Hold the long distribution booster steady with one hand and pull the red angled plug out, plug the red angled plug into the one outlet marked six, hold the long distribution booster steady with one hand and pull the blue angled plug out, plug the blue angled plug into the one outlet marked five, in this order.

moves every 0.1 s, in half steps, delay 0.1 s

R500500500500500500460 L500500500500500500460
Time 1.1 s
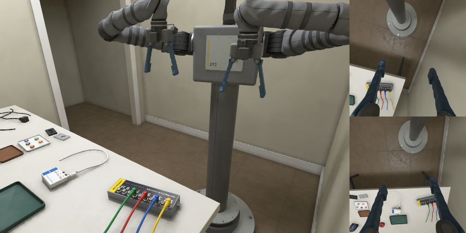C523 R482547469500600500587500451124e419504519 L556558429500600500587500451124e637502413

R500502491500500500460 L493502495500500500460
R497506477500502500460 L484506486500500500460
R496514451498502501500 L469512473
R493520428496504502500 L455518458
R492528402496506502460 L437524444505492502460
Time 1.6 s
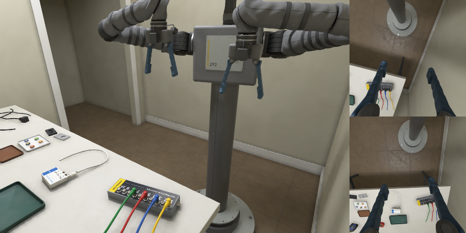C523 R482548465500600500587500450092e420505516 L553560426500600501587500451092e634503413

R489536378495508503460 L420530432514478506460
R488542359495508503460 L408538422526460512460
R487546351493508504460 L402542419536444518460
R488550348493508504460 L399544418545432523460
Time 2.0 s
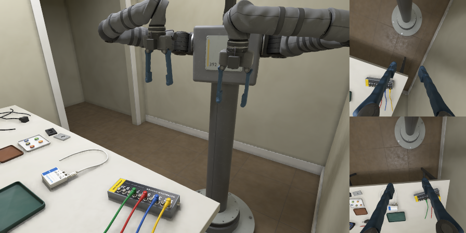C523 R480554445499600498585500447066e425506503 L540564415496599510593507463040e625509410

R488552348491508504469 L398544419548426525463
R488556348491508504500e551530413 L398546419548422525500
R486560349491508504500e556534415 L399550418550422524500
R488564352491508504500e561538415 L399554418550422524500
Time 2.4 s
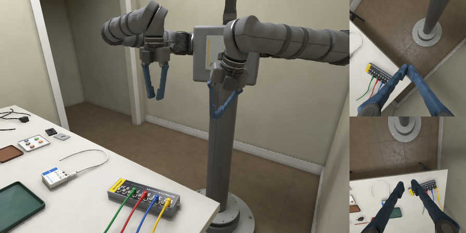C523 R479562421497600496582500443021e433509489 L524571402476592530597523507000e617524409

R487566355491508504500e568538415 L401556417551422526500
R488572357491508504500 L402560419549422527500
R488578359491510504500 L405566420549420527500
R487586366491508504500 L408572422550422524500
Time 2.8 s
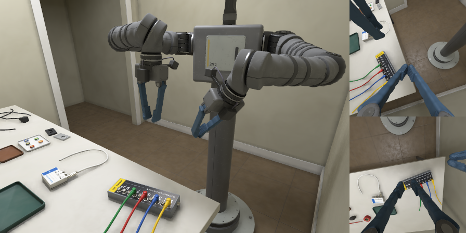C523 R477573397495600493579500439021e445516475 L508580389450578539581526552000e609539411

R490594376491508504500 L415578426549422523500
R490598393493508504500 L428580435545428523500
R493596414493508504500 L440580447541434520500
R495590436493506504500 L457576459534442519500
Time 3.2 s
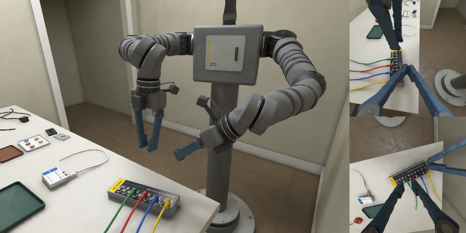C523 R475588378493599491576499435021e461524464 L495593378427560532550515585000e602554415

R496582455493504504500 L470568470529452515500
R498570472 L481558480522460514500
R499554485495502503500 L489544487518470509500e513558527
R498536492496502502500 L496530493512480507500
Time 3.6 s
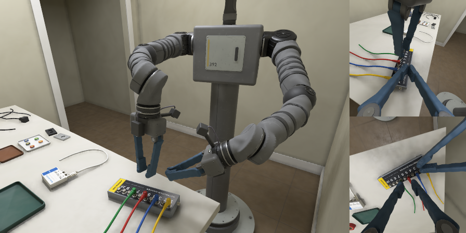C523 R475600371492599489575499434021e468530461 L490603373417551522528504596000e602562419

hold
hold
R500502500
hold
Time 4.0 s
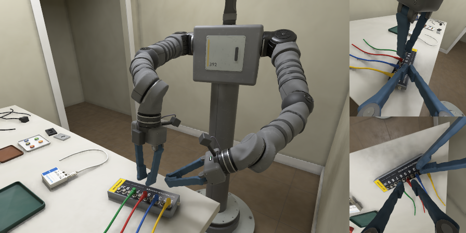C523 R475604370491599487574498433021e469532461 L490607372413547517519499598000e603567422

hold
R500508500 L499514498
R502516499 L499528498
R501526497 L499544498
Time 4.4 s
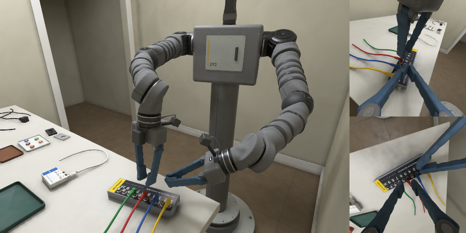C523 R475605370491599487574498433021e469533461 L490607372413547517519500598000e602568422

R501530497 L499550498498498501500
R499528498 L499544498
R500524500500502500500 L499534498
R500514500 L500520500499500498500
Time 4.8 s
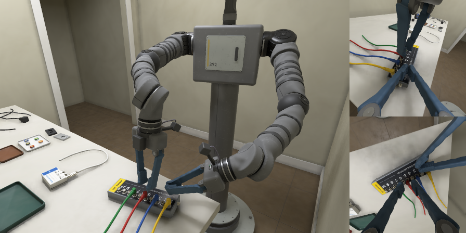C523 R475609370491599487574498433021e471535461 L489615372413547516518500598000e600570424

hold
hold
hold
R499508498 L500508500
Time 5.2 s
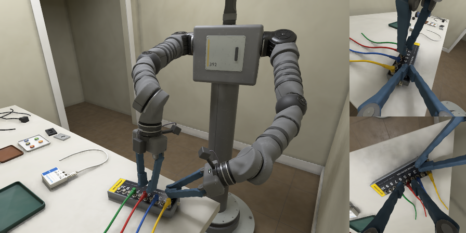C523 R475611370491599487574498432021e471536460 L489617372413547516519500598000e599570424

R499514498500498500500 L503514501
R500522500 L505522502
R500524500 L505530502
R500524500 L506534504
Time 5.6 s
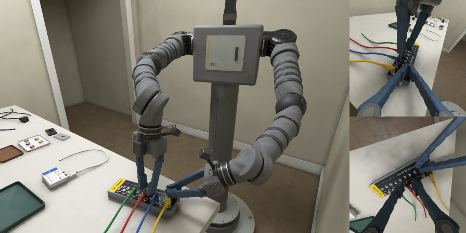C523 R475613370491599487574498433021e472537460 L490617372413546516519501598000e599570424

R499520498 L508538503
R499512498
hold
hold
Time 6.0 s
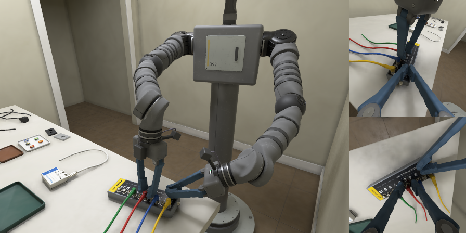C523 R475616370491599487574498433021e473538460 L490617372412545516519501598000e599570424

hold
hold
R499502498
R498504496
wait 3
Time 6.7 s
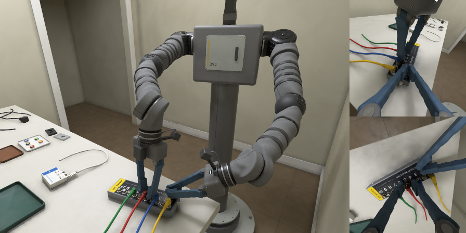C523 R475616370491599487574498433021e473539460 L490617372412545516519501598000e599570424

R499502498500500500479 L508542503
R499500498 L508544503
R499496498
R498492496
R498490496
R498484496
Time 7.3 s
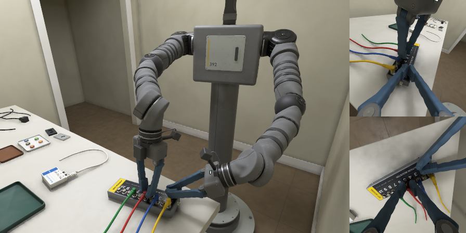C523 R475616370491599487574498433011e473538460 L490617372412545516519501598000e598570424

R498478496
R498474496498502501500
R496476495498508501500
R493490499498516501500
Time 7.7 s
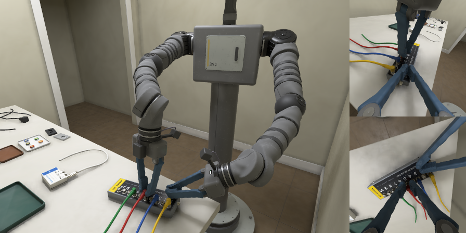C523 R474612369490599487574498433011e472536460 L490617372412545516519501598000e598570424

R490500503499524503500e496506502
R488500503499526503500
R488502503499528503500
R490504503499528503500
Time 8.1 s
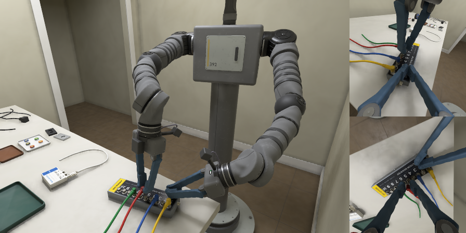C523 R473611370488598487566498425012e471537460 L490617372412545516519501598000e598570424

R490508503497528504500
R490508503497528504500
R490510503497528504500
R492510502499528503500
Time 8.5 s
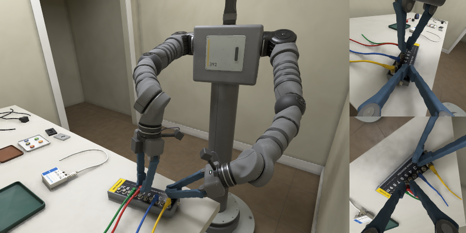C523 R471612371484598488552498415011e472537460 L490617372412545516519501598000e598570424

R496510500499520503500
hold
hold
hold
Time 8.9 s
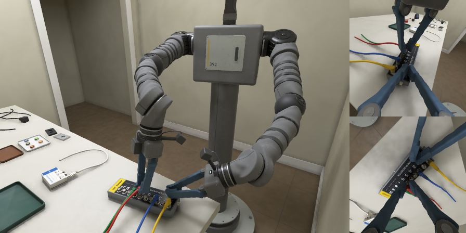C523 R471613371482598489543498410011e473538460 L490617372412545516519501598000e598570424

hold
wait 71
R496502497498506505500
R496502495494512510500
R496504495494512510500
